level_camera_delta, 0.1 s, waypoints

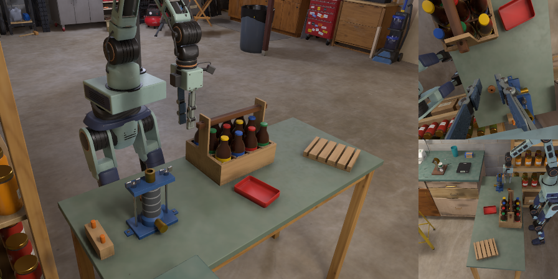R -52 507 1025, 1 100 0, 62 -1 -79, 34. Base. Camera 779, 2 49 87, 100 -5 0

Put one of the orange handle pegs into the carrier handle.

R464509463501501500500 B500500500
